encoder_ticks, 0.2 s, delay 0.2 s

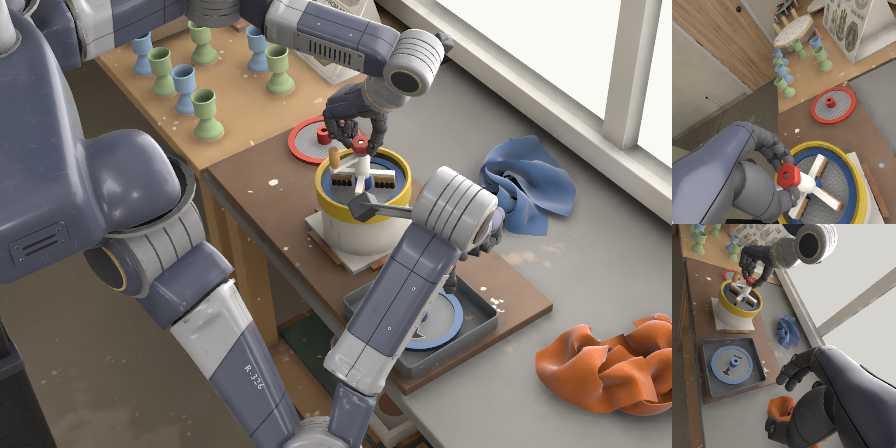R joints 73 54 -53 108 78 -98 -25, 423 -292 300, 0 0 -100, 71 70 0, 39, tips 15 20 124, 24 74 125, 7 74 125, -10 40 66, -21 39 60. L joints -5 85 -100 48 80 -114 159, 524 67 204, 0 1 -100, 29 -96 -1, 22, tips 14 -28 124, 24 -65 125, 6 -65 125, -10 -41 62, -21 -39 56. Torso joints 651. Base. Camera -133 -1003 1253, 35 63 -70, 84 -54 -6
2875,2662,1449,3280,2930,936,1759,39,15,20,124,24,74,125,7,74,125,-10,40,66,-21,39,60,1989,3017,907,2598,2956,748,3856,22,14,-28,124,24,-65,125,6,-65,125,-10,-41,62,-21,-39,56,651,0,0,2048

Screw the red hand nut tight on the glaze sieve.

2877,2656,1445,3280,2926,939,1755,39,15,20,124,24,73,125,7,74,125,-10,41,66,-21,39,60,2064,3074,819,2840,2876,886,3654,7,18,-54,114,22,-51,120,6,-53,120,-10,-41,58,-21,-40,53,654,0,0,2048
